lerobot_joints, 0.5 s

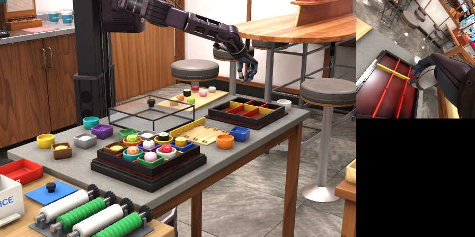R joints 85 53 -105 74 117 -40 -43, 575 -255 149, 1 -1 -100, 66 75 0, 12, tips 13 28 104, 20 52 105, 5 53 105, -8 34 56, -18 32 50. Torso joints 749. Base. Camera 628 -2088 607, -16 93 -32, 99 17 -1
{"j1.pos": 84.7, "j2.pos": 53.0, "j3.pos": -104.8, "j4.pos": 73.6, "j5.pos": 117.2, "j6.pos": -39.9, "j7.pos": -42.9, "grip.pos": 15, "thumb_x.pos": 13.0, "thumb_y.pos": 27.8, "thumb_z.pos": 103.9, "index_x.pos": 19.5, "index_y.pos": 51.7, "index_z.pos": 105.2, "middle_x.pos": 5.0, "middle_y.pos": 52.7, "middle_z.pos": 104.8, "ring_x.pos": -8.4, "ring_y.pos": 33.7, "ring_z.pos": 55.6, "little_x.pos": -17.9, "little_y.pos": 32.4, "little_z.pos": 50.0, "t1.pos": 748.8, "forward.pos": 0.0, "left.pos": 0.0, "turn_left.pos": 0.0}

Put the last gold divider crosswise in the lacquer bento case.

{"j1.pos": 91.4, "j2.pos": 76.6, "j3.pos": -119.5, "j4.pos": 100.9, "j5.pos": 63.7, "j6.pos": -28.2, "j7.pos": 31.5, "grip.pos": 20, "thumb_x.pos": 12.1, "thumb_y.pos": 25.5, "thumb_z.pos": 104.7, "index_x.pos": 19.5, "index_y.pos": 54.0, "index_z.pos": 105.1, "middle_x.pos": 4.9, "middle_y.pos": 53.8, "middle_z.pos": 105.6, "ring_x.pos": -8.4, "ring_y.pos": 33.8, "ring_z.pos": 56.1, "little_x.pos": -17.8, "little_y.pos": 32.9, "little_z.pos": 50.7, "t1.pos": 748.8, "forward.pos": 0.1, "left.pos": 0.0, "turn_left.pos": 0.0}
